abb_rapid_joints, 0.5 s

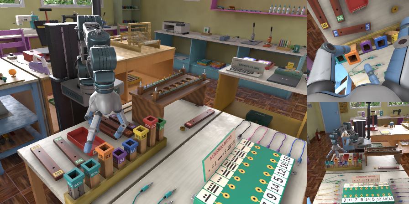R joints 31 -4 31 76 0 73 -53, 598 -292 214, -1 1 -100, 91 42 -1, 60, tips 0 -40 157, 124 0 138, 0 39 158, -124 0 138. Torso joints 568. Base. Camera 1121 -672 642, -58 69 -44, 75 66 5
MoveAbsJ [31.4,-4.1,30.9,76.4,0.2,73.5,-52.6], vmax, fine, tool0;
g_MoveTo 60.0;
Set_thumb [0.0,-39.7,157.4];
Set_index [124.0,0.0,137.9];
Set_middle [0.0,39.3,157.7];
Set_ring [-124.0,0.0,137.8];
Set_torso [568.4];
Set_base [0.0,0.0,0.0];

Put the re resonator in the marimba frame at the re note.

MoveAbsJ [31.9,-2.4,37.4,67.9,-0.7,74.6,-49.5], vmax, fine, tool0;
g_MoveTo 60.4;
Set_thumb [0.0,-39.1,157.5];
Set_index [124.9,0.0,137.9];
Set_middle [0.0,39.7,157.8];
Set_ring [-124.9,0.0,137.9];
